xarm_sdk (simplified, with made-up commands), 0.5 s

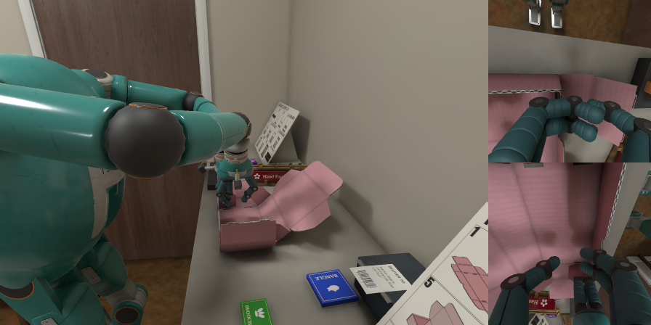R 458 8 83, 0 30 -95, -100 -5 -1, 29, tips 0 -23 145, 12 23 146, -12 23 146. L 428 111 39, -1 17 -98, -3 98 17, 0, tips 0 31 129, 12 22 98, -12 20 99. Base. Camera 430 -647 425, 8 94 -33, 100 -9 -2
right.set_servo_cartesian([458.2, 7.5, 83.3, -179.4, 17.3, -87.1])
right.set_gripper_position(195)
right.move_thumb(0.0, -23.1, 144.8)
right.move_index(11.5, 23.2, 146.2)
right.move_middle(-11.5, 22.7, 146.2)
left.set_servo_cartesian([428.2, 110.7, 39.2, 170.0, -0.5, -177.9])
left.set_gripper_position(0)
left.move_thumb(0.0, 31.2, 129.4)
left.move_index(11.5, 22.3, 97.9)
left.move_middle(-11.5, 20.0, 99.2)
base.move(0.0, 0.0, 0.0)

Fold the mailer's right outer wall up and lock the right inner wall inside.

right.set_servo_cartesian([403.7, 7.6, 67.3, -179.8, 17.3, -86.8])
right.set_gripper_position(231)
right.move_thumb(0.0, -25.7, 145.6)
right.move_index(11.5, 25.4, 146.9)
right.move_middle(-11.5, 24.6, 146.9)
left.set_servo_cartesian([428.5, 111.6, 29.2, 169.4, -0.8, -177.7])
left.move_thumb(0.0, 30.8, 129.7)
left.move_index(11.5, 18.6, 102.7)
left.move_middle(-11.5, 23.1, 96.4)
base.move(0.1, -0.1, 0.0)
